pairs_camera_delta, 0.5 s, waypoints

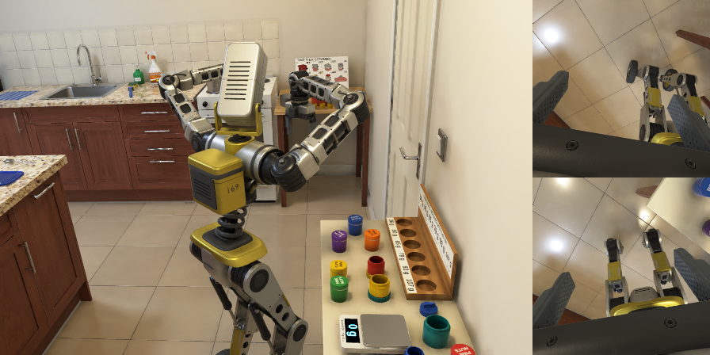R 131 -162 1766, 6 91 41, 66 27 -70, 110. L -101 -260 1999, 6 91 41, 66 27 -70, 110. Base. Camera 920, -6 -91 -41

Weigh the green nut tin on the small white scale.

R: position x=+2 y=+0 z=+0 rotation rx=+0.0 ry=+0.0 rz=+0.1 | L: position x=+3 y=+0 z=+1 rotation rx=+0.0 ry=+0.0 rz=+0.1 | base forward=+0 left=+0 turn_left=-12.1
